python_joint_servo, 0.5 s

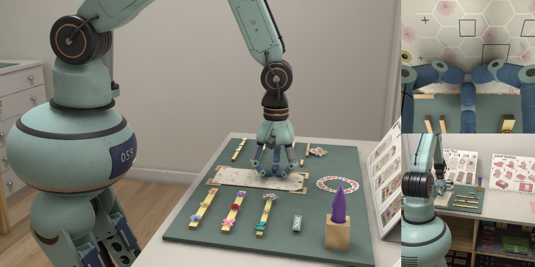R joints -4 44 107 -1 24 -145, 466 37 14, 0 0 -100, -87 49 0, 9, tips 0 -13 132, 12 6 133, -10 6 132. Torso joints 303. Base. Camera 588 -985 446, -28 91 -30, 96 28 -2
arm.servo_j([-0.076, 0.761, 1.866, -0.021, 0.411, -2.532])
arm.gripper.move(0.009)
arm.move_thumb(0.000, -0.013, 0.132)
arm.move_index(0.012, 0.006, 0.133)
arm.move_middle(-0.010, 0.006, 0.132)
torso.move(0.303)
base.move(0.000, 0.000, 0.000)

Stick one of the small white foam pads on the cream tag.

arm.servo_j([-0.078, 0.760, 1.867, -0.020, 0.410, -2.530])
arm.gripper.move(0.008)
